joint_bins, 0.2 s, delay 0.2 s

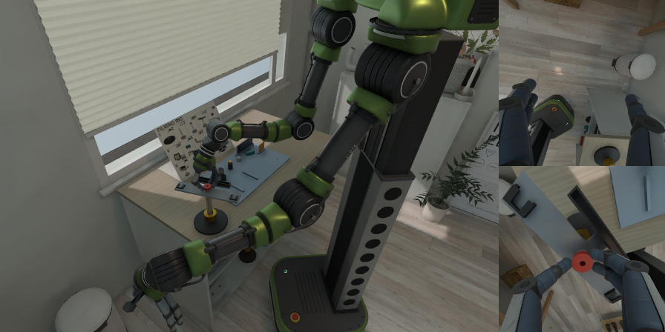R joints -17 7 96 11 -66 163, 547 -54 1017, -1 -1 -100, -83 -56 1, 26, tips 0 -23 144, 12 19 145, -12 22 146. L joints 26 31 61 38 -71 109, 671 437 1020, 9 3 -100, 79 -61 6, 126, tips 0 75 145, 12 -74 147, -12 -74 147. Torso joints 823. Base. Camera 464 862 1803, -7 -79 -60, -100 9 1

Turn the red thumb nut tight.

136 139 114 169 90 46 72 128 127 129 128 130 129 128 129 128 128 128 128 128 128 128 255 128 128 128 128 128 128 128 128 128 128 128 128 128
